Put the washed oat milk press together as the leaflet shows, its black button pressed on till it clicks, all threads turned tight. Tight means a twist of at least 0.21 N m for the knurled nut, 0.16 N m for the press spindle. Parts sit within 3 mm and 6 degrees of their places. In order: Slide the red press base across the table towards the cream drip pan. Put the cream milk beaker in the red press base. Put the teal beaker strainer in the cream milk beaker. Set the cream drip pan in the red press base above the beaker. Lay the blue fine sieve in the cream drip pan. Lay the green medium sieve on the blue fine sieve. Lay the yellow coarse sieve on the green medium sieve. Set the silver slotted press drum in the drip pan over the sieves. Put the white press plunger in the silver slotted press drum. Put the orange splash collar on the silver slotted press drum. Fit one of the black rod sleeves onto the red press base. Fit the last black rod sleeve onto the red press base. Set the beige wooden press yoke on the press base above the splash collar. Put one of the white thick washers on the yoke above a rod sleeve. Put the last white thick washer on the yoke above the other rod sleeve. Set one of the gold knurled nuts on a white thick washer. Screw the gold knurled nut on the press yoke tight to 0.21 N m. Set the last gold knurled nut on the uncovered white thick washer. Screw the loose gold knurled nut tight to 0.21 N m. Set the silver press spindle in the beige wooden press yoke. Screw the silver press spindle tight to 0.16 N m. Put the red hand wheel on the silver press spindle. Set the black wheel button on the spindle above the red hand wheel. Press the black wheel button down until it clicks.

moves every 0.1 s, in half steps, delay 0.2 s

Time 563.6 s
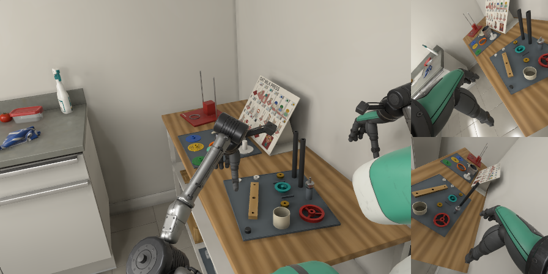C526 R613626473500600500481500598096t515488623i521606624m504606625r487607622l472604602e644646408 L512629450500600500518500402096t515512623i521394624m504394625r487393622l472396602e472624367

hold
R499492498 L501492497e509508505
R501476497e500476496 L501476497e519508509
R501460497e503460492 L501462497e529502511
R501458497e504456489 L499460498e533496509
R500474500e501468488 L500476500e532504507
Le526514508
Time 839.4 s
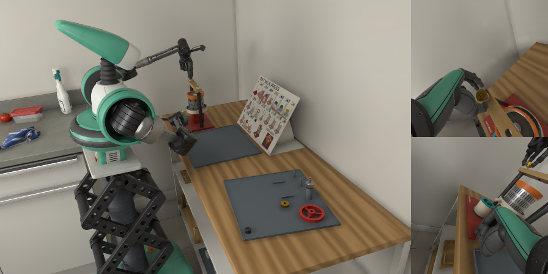C526 R450697677493593535509465593000t521544580i517547624m506544574r490540566l477539560e469653555 L471636731501600500505500400038t515480624i524427626m506427625r490458563l478460556e391609685

Ri498510502 L474504534t499497500r500501501l500500502
Ri498510502 L485504544r500501501
R502530504i498511502 L507504549t500493500r500500501
L531504543t502492499r500500501l501500501
Ri498512503 L546504518t505492499
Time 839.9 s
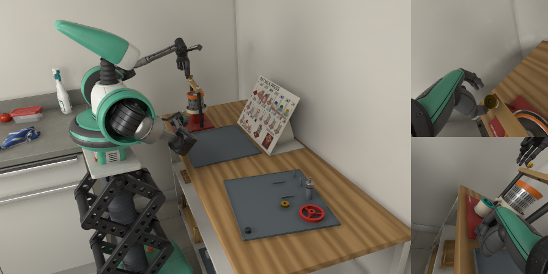C526 R450697677494593535509465593000t521544580i517548624m506544574r490540566l477539560e469653555 L467636738500600500505500400043t512485625i524427626m506427625r490460565l478460558e389609686

L551506492t508495500
R501530502i498513503 L537506470t508501501l500501501
L516506459t507508502
L489506466t503512502
Ri497514503 L472504478t498512502
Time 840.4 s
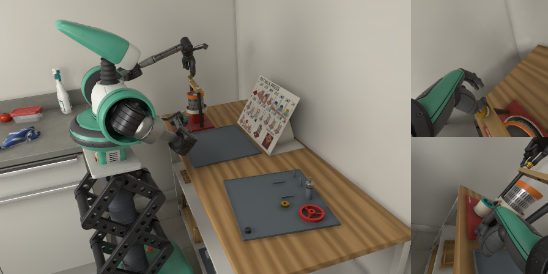C526 R450697677493593535509465593000t521544580i517547624m506544574r490540566l477539560e469653555 L475636737501600500505500400027t519468623i524427626m506427625r490460566l479461560e398608684

Ri497515503 L463504497t496509501
L462504513t493506500
Ri497515503 L471506533t494501500
L486506546t495498499
L509506549t497495499e519490498
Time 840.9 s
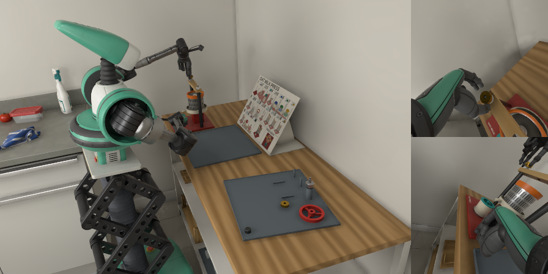C526 R450697677493593535509465593000t521544580i517548625m506544574r490540566l477539560e469653555 L468636734501600500505500400044t517485625i524427626m506427625r490460566l479461560e390609685

L530506541t500493499
L546504518t504491500
L551504492t508493500
L539506469t511498501
L518508459t511507502
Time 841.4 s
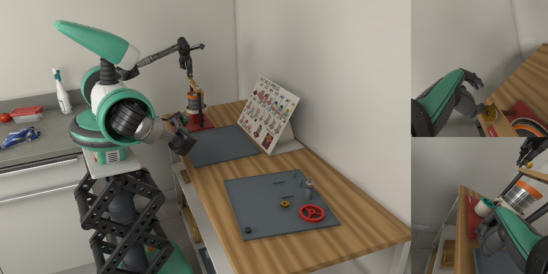C526 R450697677494593535509465593000t521544580i517548625m506544574r490540566l477539560e469653555 L471636741500600500505500400033t507475623i524427626m506427625r490460566l479461560e395608685

L493508461t507513503
L473508475t500516503
L463506495t497513502
L462506513t494509501
L472506530t494503500
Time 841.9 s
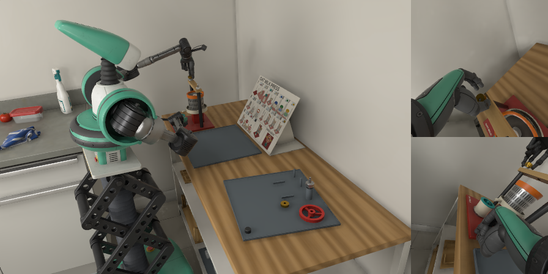C526 R450697677493593535509465593000t521544580i517548625m506544574r490540566l477539560e469653555 L472636733501600500505500400038t523480624i524427626m506427625r490460566l479461560e394609685

L485506544t494499500
L509506549t496495500
L529506544t498491500
L547506520t503488500
L552506494t509489500
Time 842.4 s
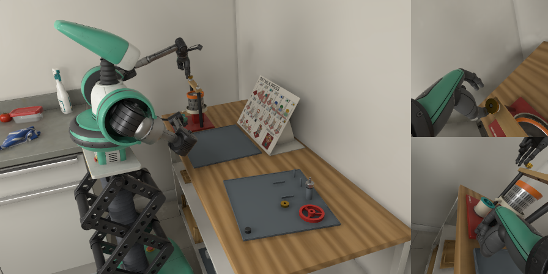C526 R450697676494593535509465593000t521544580i517549625m506544574r490540566l477539560e469653555 L468637740500600499505499400048t508490625i524427626m506427625r490460566l479461560e390609685

L541506470t513494500
L522506457t514504501
L495506460t509511502
L472506473t502516503
L463506495t498514502
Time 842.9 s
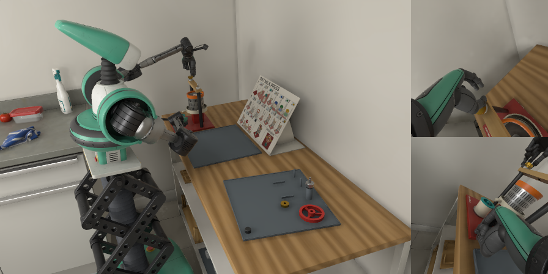C526 R450697677493593535509465593000t521544580i517548624m506544574r490540566l477539560e469653555 L475636735501600500505500400026t520468622i524427626m506427625r490460566l479461560e397609684

L462506513t494510501e460492505
L471506533t493504500
L483506545t494499500
Ri498514503 L509506549t495494500
L531506543t498490500
